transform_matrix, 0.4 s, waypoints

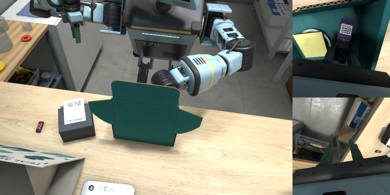R 296 -355 181, 14 -1 -99, 79 61 11, 40. L 584 47 46, 2 -1 -100, 35 94 -1, 30. Base. Camera 1080 55 765, -65 -8 -76, -15 99 3
right matrix: -0.597 0.789 0.144 0.296 0.796 0.605 -0.012 -0.355 -0.096 0.107 -0.990 0.181; gripper: 0.040
left matrix: -0.938 0.348 0.016 0.584 0.347 0.938 -0.013 0.047 -0.019 -0.007 -1.000 0.046; gripper: 0.030
base: 0.000 0.000 0.000

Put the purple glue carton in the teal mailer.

right matrix: -0.597 0.789 0.144 0.296 0.796 0.605 -0.012 -0.355 -0.096 0.108 -0.990 0.182
left matrix: -0.937 0.349 0.017 0.588 0.348 0.937 -0.015 0.046 -0.021 -0.008 -1.000 0.026; gripper: 0.027
